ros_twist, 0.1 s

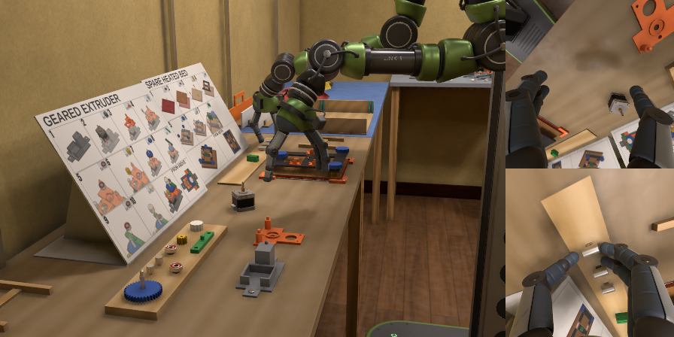R 570 -240 24, -3 1 -100, -95 30 4, 31, tips 0 -25 145, 12 23 147, -12 23 147. L 369 327 97, 1 0 -100, 71 71 0, 122, tips 0 70 146, 12 -69 147, -12 -69 147. Base. Camera 146 1482 444, 26 -93 -28, -97 -26 -2

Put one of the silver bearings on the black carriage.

right_twist: {linear: {x: 0.000, y: 0.000, z: 0.000}, angular: {x: 0.00, y: 0.00, z: 0.00}}
right_gripper: {position: 0.023}
right_thumb: {thumb_x: 0.000, thumb_y: 0.018, thumb_z: 0.000}
right_index: {index_x: 0.000, index_y: -0.020, index_z: 0.000}
right_middle: {middle_x: 0.000, middle_y: -0.018, middle_z: 0.000}
left_twist: {linear: {x: 0.000, y: 0.000, z: 0.000}, angular: {x: 0.00, y: 0.00, z: 0.00}}
left_gripper: {position: 0.121}
left_thumb: {thumb_x: 0.000, thumb_y: 0.000, thumb_z: 0.000}
left_index: {index_x: 0.000, index_y: 0.000, index_z: 0.000}
left_middle: {middle_x: 0.000, middle_y: 0.000, middle_z: 0.000}
cmd_vel: {linear: {x: 0.000, y: 0.000}, angular: {z: 0.00}}
